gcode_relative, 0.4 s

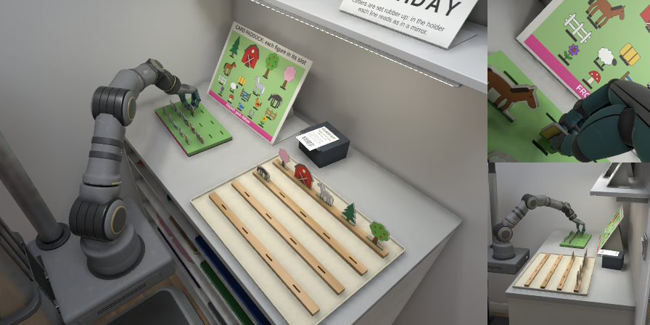R 510 365 55, 6 -2 -100, 99 -10 7, 0, tips 13 35 104, 18 45 105, 4 46 105. Base. Camera 37 -617 769, 43 59 -68, 80 -59 -1

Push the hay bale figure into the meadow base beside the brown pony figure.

G91 G1 X0.1 Y0.0 Z-10.1 A0.1 B-0.1 C-0.4 S0.0
